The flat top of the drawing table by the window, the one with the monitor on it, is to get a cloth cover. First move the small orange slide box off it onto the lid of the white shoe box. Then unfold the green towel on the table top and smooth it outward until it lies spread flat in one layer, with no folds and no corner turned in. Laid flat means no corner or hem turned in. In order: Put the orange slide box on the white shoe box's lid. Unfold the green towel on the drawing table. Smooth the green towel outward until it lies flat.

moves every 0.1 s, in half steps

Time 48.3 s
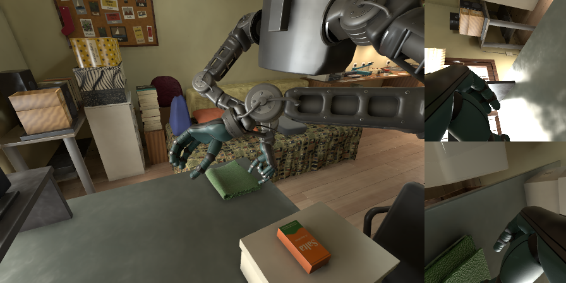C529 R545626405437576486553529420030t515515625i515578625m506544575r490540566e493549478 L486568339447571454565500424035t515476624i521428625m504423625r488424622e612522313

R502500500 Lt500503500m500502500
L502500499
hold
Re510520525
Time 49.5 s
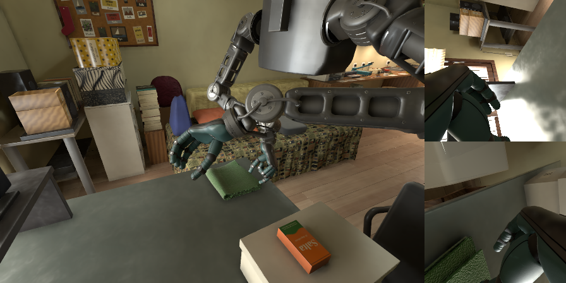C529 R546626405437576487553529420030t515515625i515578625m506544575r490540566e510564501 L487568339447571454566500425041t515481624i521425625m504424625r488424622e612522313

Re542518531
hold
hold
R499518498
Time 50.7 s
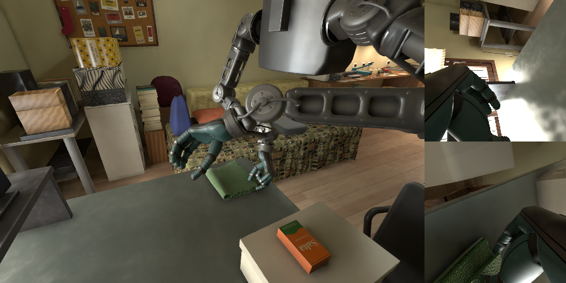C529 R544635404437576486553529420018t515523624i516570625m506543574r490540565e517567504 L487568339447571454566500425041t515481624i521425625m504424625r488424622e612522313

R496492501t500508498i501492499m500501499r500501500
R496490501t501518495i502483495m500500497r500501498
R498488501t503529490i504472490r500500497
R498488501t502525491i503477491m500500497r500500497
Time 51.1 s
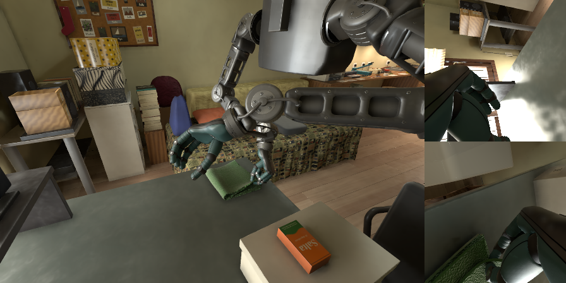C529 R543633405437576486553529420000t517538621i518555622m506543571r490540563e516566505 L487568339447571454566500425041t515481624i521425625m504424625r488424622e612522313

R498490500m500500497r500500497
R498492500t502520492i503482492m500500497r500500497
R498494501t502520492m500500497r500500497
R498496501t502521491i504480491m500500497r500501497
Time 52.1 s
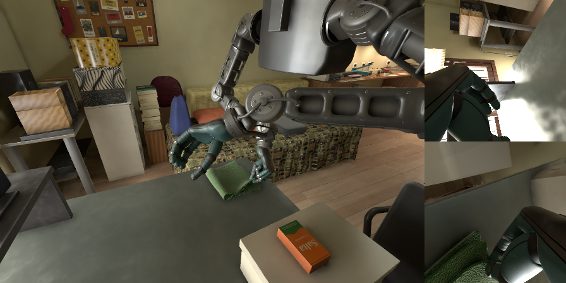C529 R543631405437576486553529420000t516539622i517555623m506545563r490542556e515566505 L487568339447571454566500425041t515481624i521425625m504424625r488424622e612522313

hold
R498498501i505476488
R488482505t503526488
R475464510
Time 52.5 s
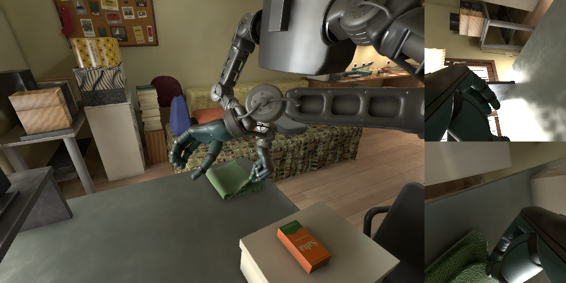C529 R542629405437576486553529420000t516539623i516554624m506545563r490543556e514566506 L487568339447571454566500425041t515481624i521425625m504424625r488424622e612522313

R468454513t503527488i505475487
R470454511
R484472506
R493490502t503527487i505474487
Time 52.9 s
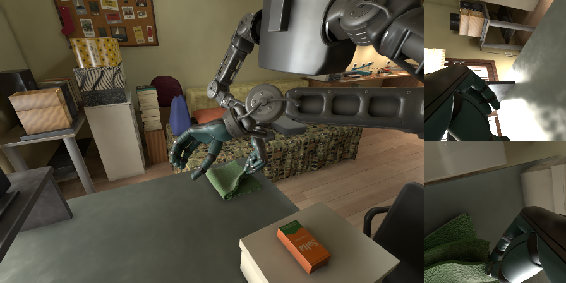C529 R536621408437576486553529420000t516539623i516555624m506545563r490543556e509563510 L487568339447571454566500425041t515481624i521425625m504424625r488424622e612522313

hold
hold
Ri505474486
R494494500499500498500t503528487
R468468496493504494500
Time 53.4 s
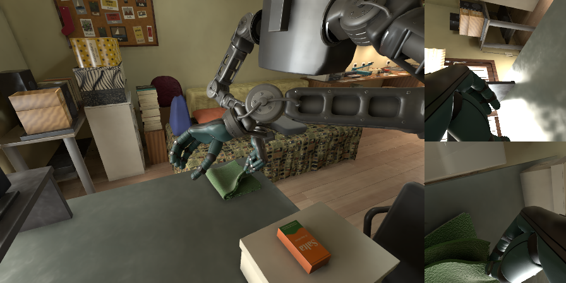C529 R536620407437577486553529420000t516539623i517554624m506545563r490543556e509563510 L487568339447571454566500425041t515481624i521425625m504424625r488424622e612522313

R440444493487510493500e461472525
R427432494484512490500i505473486
R427430494484510490500
R429430495484510490500
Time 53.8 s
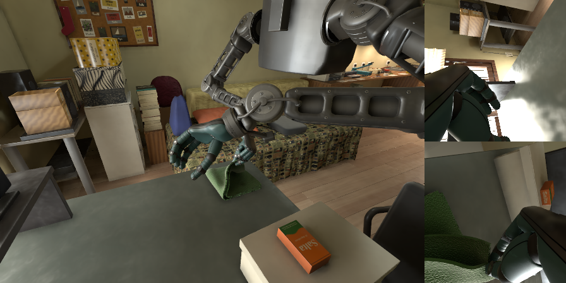C529 R522607406441579482549517414000t516540623i517554625m506545563r490543556e501556516 L487568339447571454566500425041t515481624i521425625m504424625r488424622e612522313

R430430493482512489500
R428430492482512489500
R428430492484510490500
R428430492484510490500
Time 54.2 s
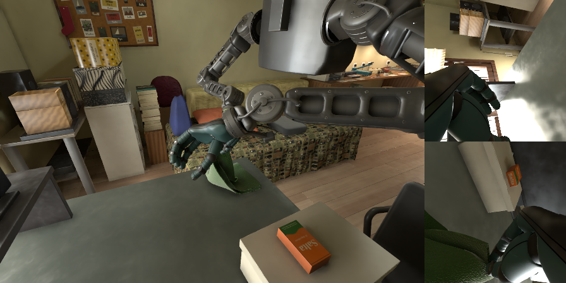C529 R507592405446581477542502409000t515540623i517554625m506545563r490543556e494549523 L487568339447571454566500425041t515481624i521425625m504424625r488424622e612522313

R430430493484512490500
R429432495484512490500
R430430493484510490500
R428430492482510489500t503527487
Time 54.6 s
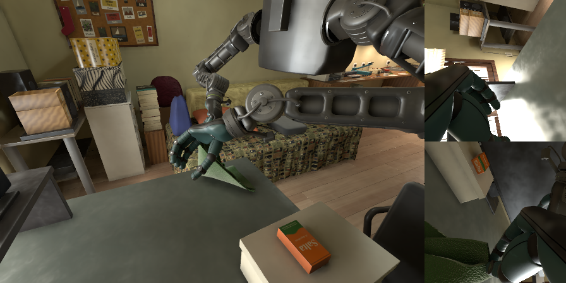C529 R493577403450582471535488407000t515541623i517554625m506545563r490543556e489541527 L487568339447571454566500425041t515481624i521425625m504424625r488424622e612522313

R428430492482512489500
R429430495484512490500
R430428493485510492500i505473486
R430430493485508492500e475460508
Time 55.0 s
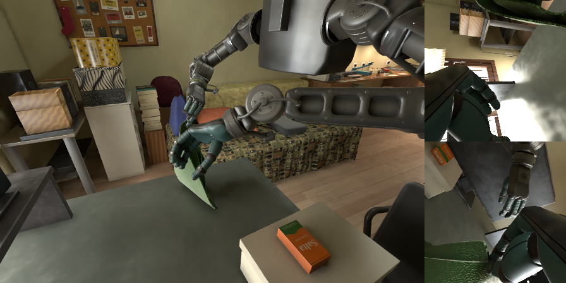C529 R478562402454582465526475407000t516542623i517553625m506545563r490543556e485534530 L487568339447571454566500425041t515481624i521425625m504424625r488424622e612522313

R430430493485508492500
R429430495487510493500i505473485
R432428493487510493500
R432430493486508490500
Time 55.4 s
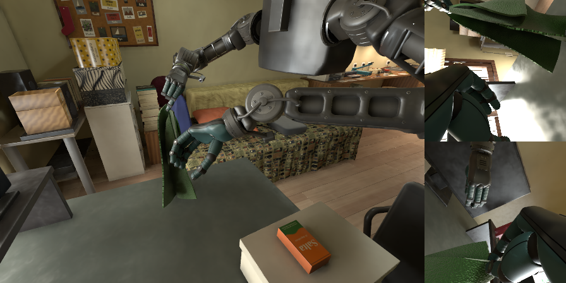C529 R463547400456581460518464408000t516541623i517553625m506545563r490543556e480527531 L487568339447571454566500425041t515481624i521425625m504424625r488424622e612522313

R431428495485508492500
R431428495487508493500
R432430493487508493500
R432428493485510492500
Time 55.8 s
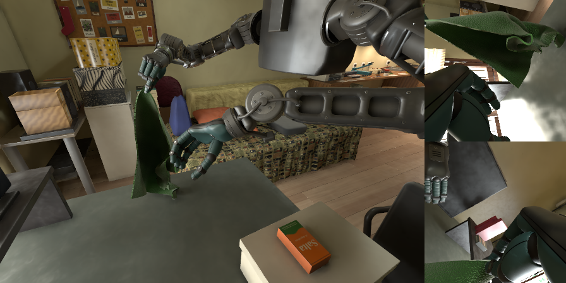C529 R449532399459579455511455411000t516541623i517552624m506545563r490543556e477520530 L487568339447571454566500425041t515481624i521425625m504424625r488424622e612522313

R434430494485510492500t502527487
R442430494487508493500
R452434494491506494500 L496504507498502501500
R472438497495504497500 L486516538498506501500
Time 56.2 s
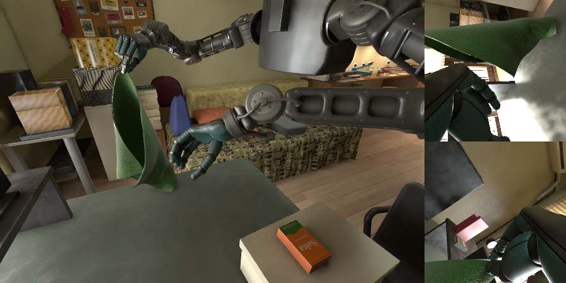C529 R437517397461577450503447415000t517542623i517553625m506545563r490543556e474516526 L487568340446570454565500424041t515481624i521425625m504424625r488424622e612523313

R487450501 L476528570497510503500
R498478501 L472532586497512505500
R500504500 L472532588497512505500
R500520498 L472530586497512503500
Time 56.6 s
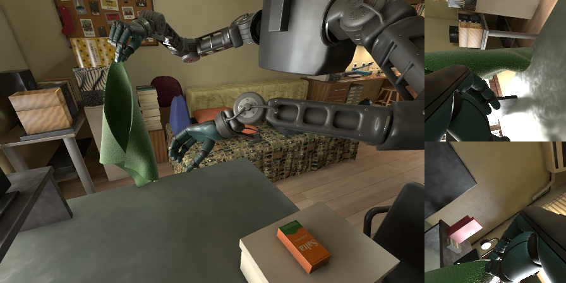C529 R435512397461577450502446416000t517542623i517553625m506545563r490543556e473514525 L481574356440568457559500419041t515481624i521425625m504424625r488424622e604534319

R500522500 L472532586497512503500
R500524500 L470532585497512505500
R502522500 L475530576497510505500
L484516548
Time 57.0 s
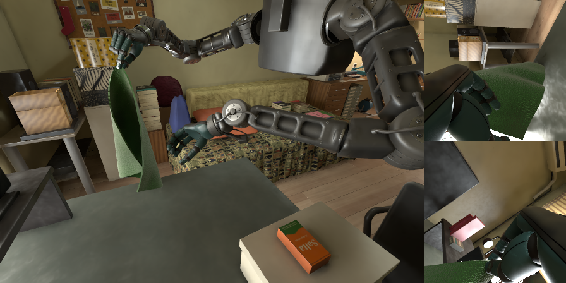C529 R435516397460577450502446416000t517542623i517553625m506545563r490543556e474516526 L475581374435565460552500415041t515481624i521425625m504424625r488424622e596545327

L494506515
hold
R500500500
hold
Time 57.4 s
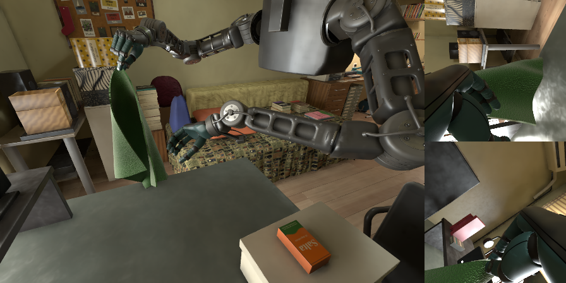C529 R435517397460577450502446416000t517542623i517553625m506545563r490543556e474516526 L474581376434564460552500414041t515481624i521425625m504424625r488424622e595547328

hold
hold
hold
hold
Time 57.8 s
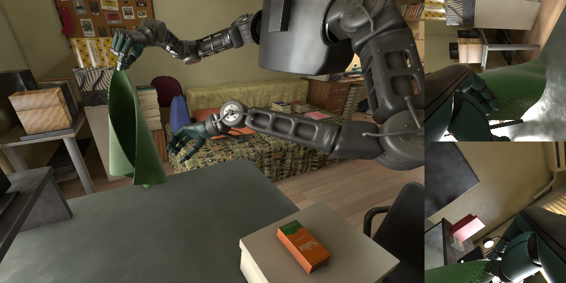C529 R435517397460577450502446416000t517542623i517553625m506545563r490543556e474516526 L474581376434564460552500414041t515481624i521425625m504424625r488424622e595547328

hold
hold
hold
hold
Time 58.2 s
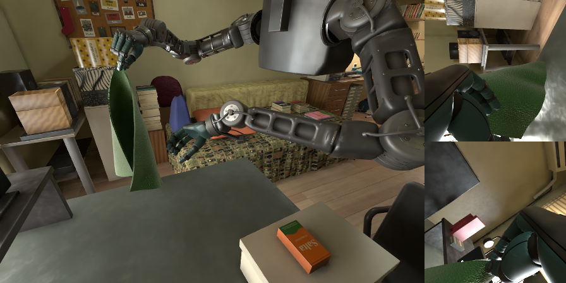C529 R435517397460577450502446416000t517542623i517553625m506545563r490543556e474516526 L474581376434564460552500414041t515481624i521425625m504424625r488424622e595547328

hold
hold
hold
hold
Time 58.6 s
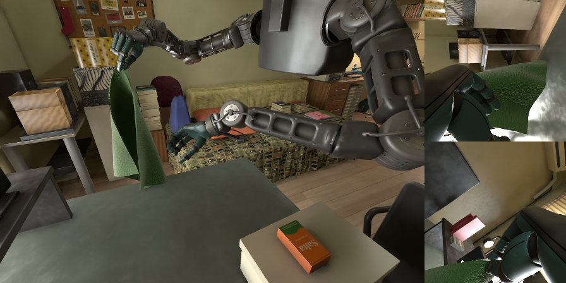C529 R435517397460577450502446416000t517542623i517553625m506545563r490543556e474516526 L474581376434564460552500414041t515481624i521425625m504424625r488424622e595547328

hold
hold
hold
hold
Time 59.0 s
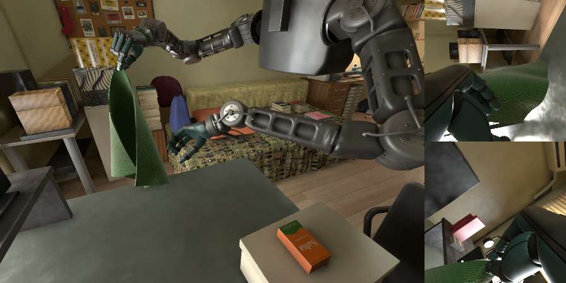C529 R435517397460577450502446416000t517542623i517553625m506545563r490543556e474516526 L474581376434564460552500414041t515481624i521425625m504424625r488424622e595547328

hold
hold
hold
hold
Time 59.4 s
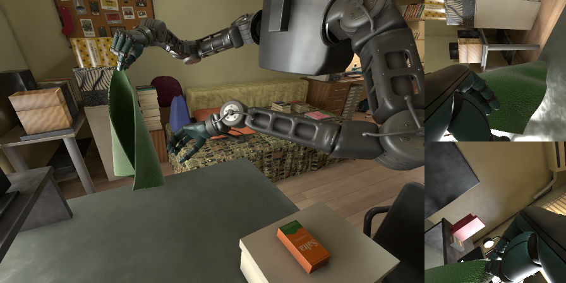C529 R435517397460577450502446416000t517542623i517553625m506545563r490543556e474516526 L474581376434564460552500414041t515481624i521425625m504424625r488424622e595547328

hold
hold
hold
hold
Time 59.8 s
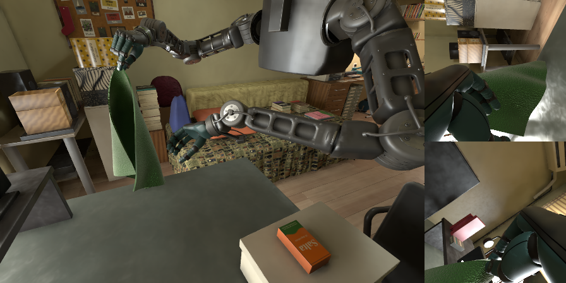C529 R435517397460577450502446416000t517542623i517553625m506545563r490543556e474516526 L474581376434564460552500414041t515481624i521425625m504424625r488424622e595547328

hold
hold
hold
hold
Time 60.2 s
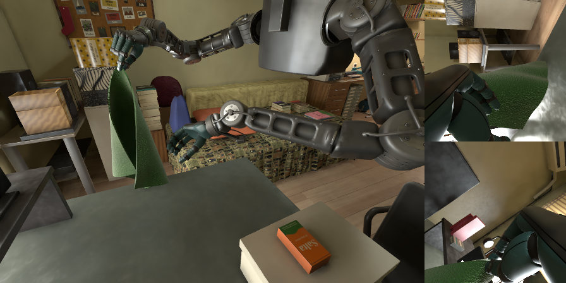C529 R435517397460577450502446416000t517542623i517553625m506545563r490543556e474516526 L474581376434564460552500414041t515481624i521425625m504424625r488424622e595547328

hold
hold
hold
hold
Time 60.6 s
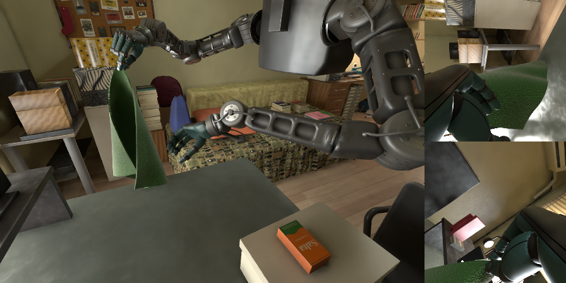C529 R435517397460577450502446416000t517542623i517553625m506545563r490543556e474516526 L474581376434564460552500414041t515481624i521425625m504424625r488424622e595547328

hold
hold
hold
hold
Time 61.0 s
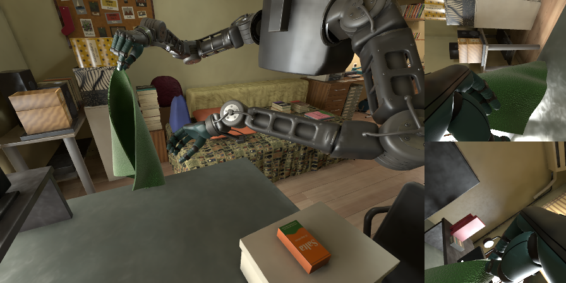C529 R435517397460577450502446416000t517542623i517553625m506545563r490543556e474516526 L474581376434564460552500414041t515481624i521425625m504424625r488424622e595547328

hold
L497498497500504500500m500501500r500501500
L483488479500514500500
L468478457500522500500i500501500m500499500
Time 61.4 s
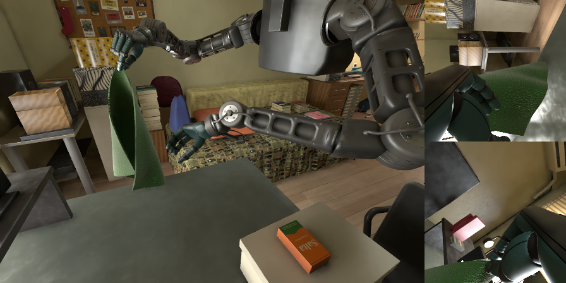C529 R435517398460577450502446416000t517542623i517553625m506545563r490543556e474516526 L473581375433564463548500412041t515481624i521425625m504425625r488425622e594544326

L457470442500526500500t500499500m500501500
L456470444500528500500m500500501r500501500
L459472449500526500500t500495500i500503500m500502500
L460474453500524498500t500501500i500501500m499500500r500501500e466448481
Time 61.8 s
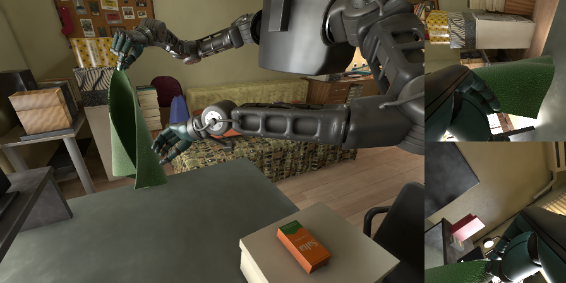C529 R435517397460577450502446416000t517542623i517553625m506545563r490543556e474516526 L464575364427564477530500405038t515480624i521427625m504425626r488425622e586527316

L458476463500524498500t500496500i500503500m500502500e468480498
L453476474502528500500t500501500i500499500m500501500
L447476483502530500500
L440476491500530500500
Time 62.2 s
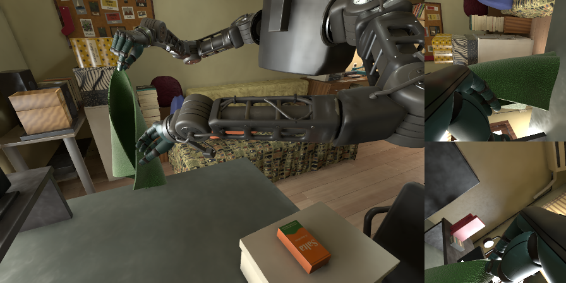C529 R435517397460577450502446416000t517542623i517553625m506545563r490543556e474516526 L454570358424564492511500401036t515479624i521428625m504427625r488426622e577525318

L437478503500528500500
L435480511500528500500
L433480514500528500500
L430482516500526500500
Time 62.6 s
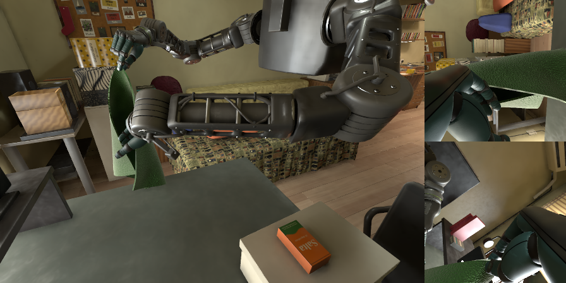C529 R435517397460577450502446416000t517542623i517553625m506545563r490543556e474516526 L440565360424564508490500401037t515479624i521427625m504427625r488426622e560526326

L449486514500520500500
L478494507
hold
hold
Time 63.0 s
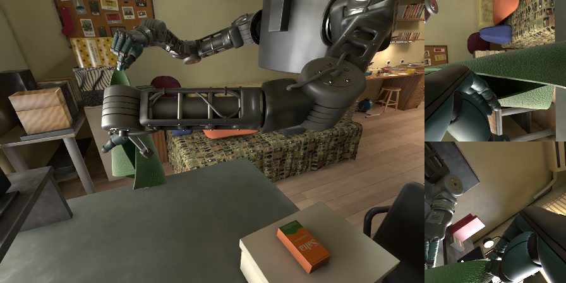C529 R435517397460577450502446416000t517542623i517553625m506545563r490543556e474516526 L434563363425564515481501402037t515479624i521427625m504427625r488426622e551524332

hold
hold
hold
hold
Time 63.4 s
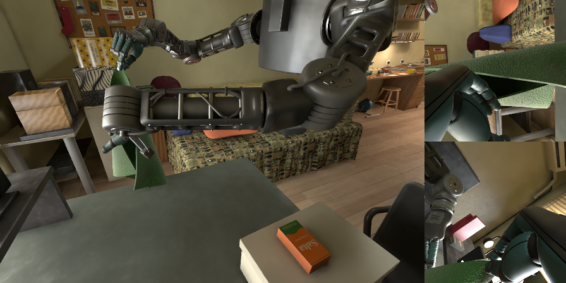C529 R435517397460577450502446416000t517542623i517553625m506545563r490543556e474516526 L434563363425564515481500402037t515479624i521427625m504427625r488426622e551524332

hold
hold
hold
L502498507t500503500i500497500m500497500r500498500
